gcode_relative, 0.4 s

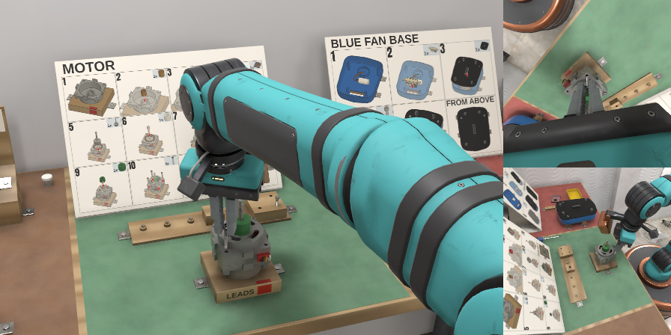R 488 -55 138, 10 -9 -99, 66 75 -1, 8. Camera -180 280 655, 76 -43 -49, -48 -88 2

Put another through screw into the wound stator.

G91 G1 X0.7 Y-0.3 Z-29.8 A0.0 B0.3 C0.0 S0.0
